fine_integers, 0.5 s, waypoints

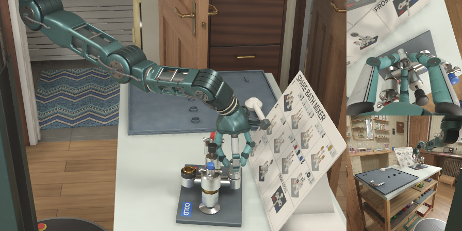R 634 -368 112, 7 -19 -98, -88 -47 3, 27, tips 0 -21 153, 19 11 153, -20 11 153. Base. Camera 468 -1632 956, 0 88 -48, 100 -1 -1
63450,-36810,11206,25753,-15410,2442,2733,0,-2147,15328,1895,1094,15332,-1953,1127,15319,0,0,0

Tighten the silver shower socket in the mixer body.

63416,-36778,11086,18362,-24530,3060,1048,0,-856,14654,484,230,14505,-471,280,14498,-4,0,4
